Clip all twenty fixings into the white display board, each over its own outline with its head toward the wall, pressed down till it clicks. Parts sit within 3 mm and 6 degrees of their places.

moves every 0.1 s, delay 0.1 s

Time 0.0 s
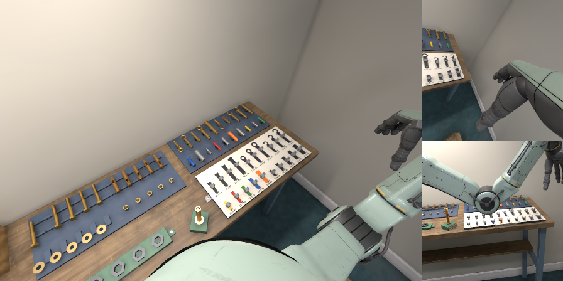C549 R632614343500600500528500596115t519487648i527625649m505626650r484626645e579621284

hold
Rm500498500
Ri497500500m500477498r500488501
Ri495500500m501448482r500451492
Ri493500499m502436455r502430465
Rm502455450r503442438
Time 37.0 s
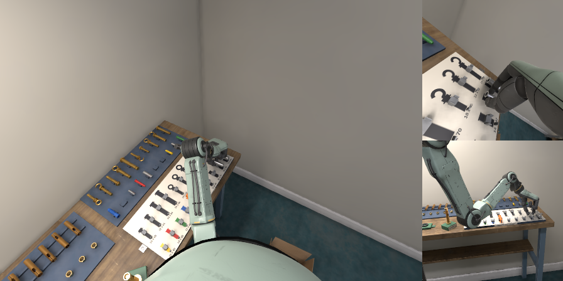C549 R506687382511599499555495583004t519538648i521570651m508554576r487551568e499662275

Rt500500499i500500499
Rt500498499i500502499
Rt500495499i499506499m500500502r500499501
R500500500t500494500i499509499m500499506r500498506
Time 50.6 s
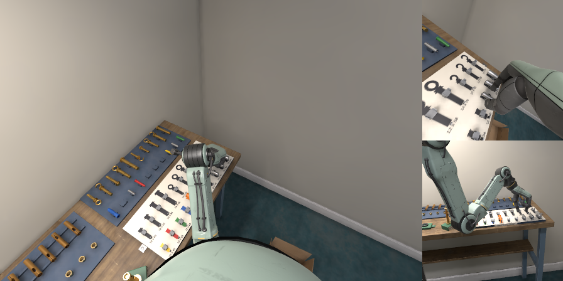C549 R497676371497600499551503586014t519535649i520582651m508553589r487548580e498663273

R459493546503501503500i500497499
R458496546504501502500
R458498546505501502500
R458499545505501503500
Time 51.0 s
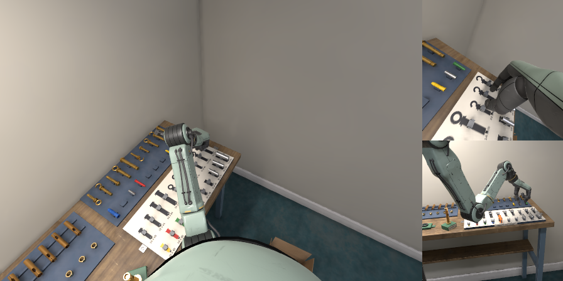C549 R479673391493600503552501585012t519534649i520578650m508553589r487548580e490655289

R458501546505501503500
R459503546505500503500
R461504543504500503500
R464505539504501503500
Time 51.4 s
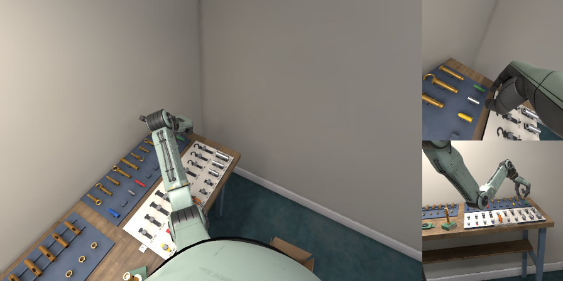C549 R461674411490599509553498585012t519534649i520578650m508553589r487548580e481644303

R468507535505501503500
R471510531
R475512527503500502500
R483513520503500502500
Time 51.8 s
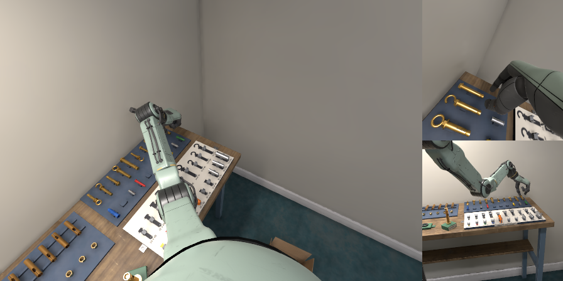C549 R447678426487598512554496584012t519534649i520578650m508553589r487548580e474632314

R490514512
R495509506
hold
hold
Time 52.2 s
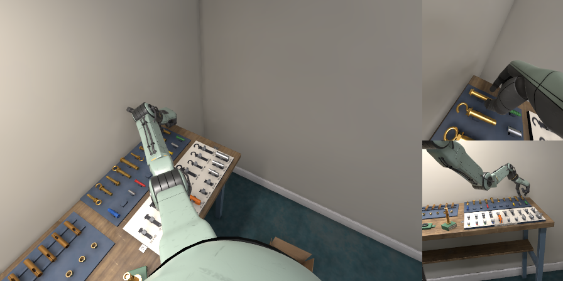C549 R442682431486598514554495584012t519534649i520578650m508553589r487548580e472629316

hold
R501508500501500500500
R501514500
R501515499
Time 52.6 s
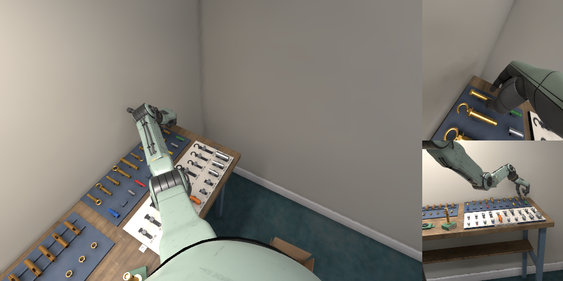C549 R443684431486598515554495584012t519534649i520578650m508553589r487548580e472629316

R500512500t500501500i500498500
R500508500t501505500i501495500
R500504500i501495500
Rt500505500i500494500
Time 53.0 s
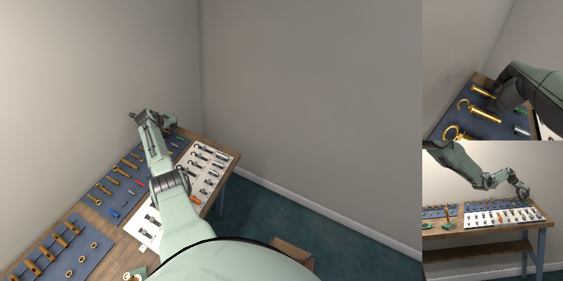C549 R443689431486598515554495584008t519537649i521575650m508553589r487548580e472629316

Rt500504500i500495500
Rt500504500i501494500
Rt500500499i500498500
Rt500505498i501494498m500500499r500500499
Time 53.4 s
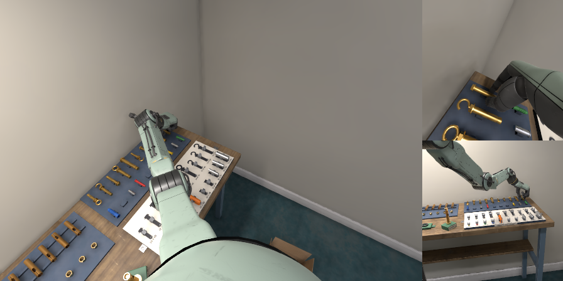C549 R443689431486598515554494584002t520541649i521570651m508553589r487548580e472629316

Rt501511496i502488495m500500496r500500496
Rt502515495i503485494
Rt501515496m500500496r500500496
R500498499t501514496m500500496r500500497
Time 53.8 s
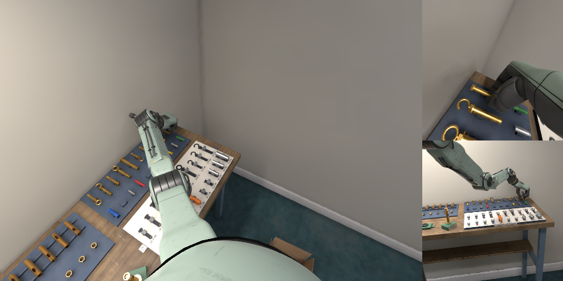C549 R443689431486598515554495584000t520542648i522569650m508553586r487548576e472629316

R501489494501500501500m500500496r500500497
R502480487502500503500m500500496r500500497
R503480480502500504500m500500496r500501497
R504484475502500504500
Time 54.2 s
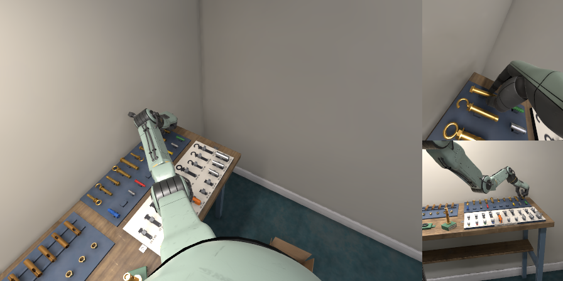C549 R443684427483597517554494584000t519542648i522569650m508553581r487548572e475637309

R504487472503500505500t503514496m500500497r500501497
R504488471503500505500
R505490466503500505500m500501497r500501498
R505491460503499505500
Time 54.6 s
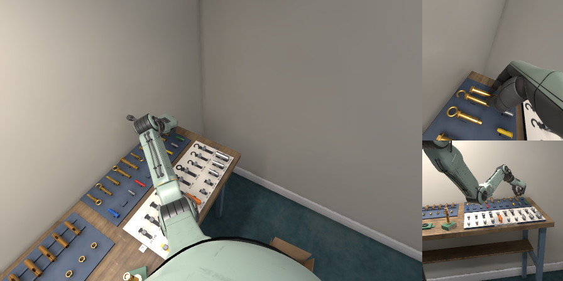C549 R444678415477595522555494584000t519542648i522569650m508553577r487550569e480649296

R506492454503499505500r500502499
R507492449502500505500
R507494445502500505500
R506496443
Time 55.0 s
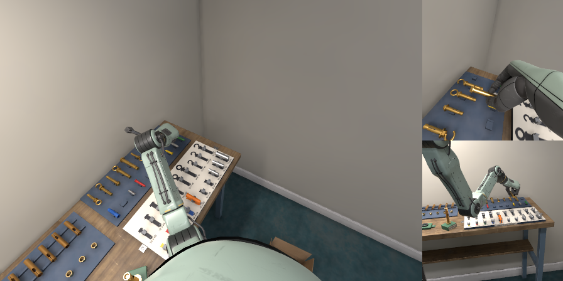C549 R447674394469591526555494584000t519542648i522569650m508554576r487552568e487660277

R506498441500500502500
R506499441
R507501442499500500500
R506502442498500498500
